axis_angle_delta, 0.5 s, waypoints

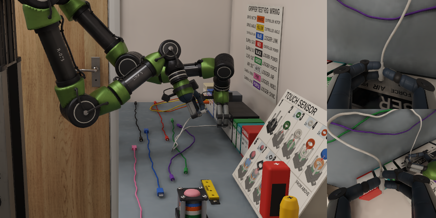R 572 -47 132, 53 25 -81, 10 93 36, 4, tips 0 -10 125, 12 10 130, -12 12 130. L 671 119 41, 0 -24 -97, 1 97 -24, 4, tips 0 11 126, 12 -9 129, -12 -11 130. Base. Camera 377 -1596 527, 4 97 -23, 100 -4 1

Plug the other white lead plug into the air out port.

right position: 0.1 0.0 0.0; rotation: -0.06 0.99 -0.12 0.1; gripper: 0.0; thumb: 0.0 0.7 -0.4; index: 0.0 -0.7 -0.4; middle: 0.0 -0.8 -0.4
left position: 1.2 0.1 0.1; rotation: 0.02 -0.99 0.16 0.2; gripper: 0.0; thumb: 0.0 -0.9 -0.5; index: 0.0 0.8 -0.5; middle: 0.0 1.0 -0.5
base: 0.0 0.0 0.0
